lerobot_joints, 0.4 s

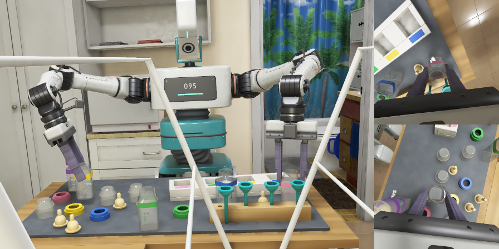R joints 114 51 -123 73 -51 79 -85, 523 -323 961, -5 34 -94, 99 13 0, 49. L joints 111 36 -121 70 112 -72 8, 598 278 943, 11 -4 -99, 34 94 0, 49. Torso joints 343. Base. Camera 1524 50 1285, -98 -5 -18, -4 100 -5
{"right_j1.pos": 114.1, "right_j2.pos": 51.3, "right_j3.pos": -123.2, "right_j4.pos": 72.7, "right_j5.pos": -51.4, "right_j6.pos": 79.5, "right_j7.pos": -85.1, "right_grip.pos": 38, "left_j1.pos": 111.0, "left_j2.pos": 36.0, "left_j3.pos": -121.5, "left_j4.pos": 70.4, "left_j5.pos": 111.6, "left_j6.pos": -71.9, "left_j7.pos": 7.6, "left_grip.pos": 38, "t1.pos": 342.6, "forward.pos": 0.0, "left.pos": 0.0, "turn_left.pos": 0.0}

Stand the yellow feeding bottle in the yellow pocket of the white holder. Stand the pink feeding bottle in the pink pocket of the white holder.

{"right_j1.pos": 120.4, "right_j2.pos": 47.8, "right_j3.pos": -122.8, "right_j4.pos": 77.5, "right_j5.pos": -49.0, "right_j6.pos": 80.9, "right_j7.pos": -76.7, "right_grip.pos": 35, "left_j1.pos": 110.9, "left_j2.pos": 36.0, "left_j3.pos": -121.5, "left_j4.pos": 70.4, "left_j5.pos": 111.6, "left_j6.pos": -71.8, "left_j7.pos": 7.6, "left_grip.pos": 35, "t1.pos": 343.2, "forward.pos": 0.0, "left.pos": 0.0, "turn_left.pos": 0.0}
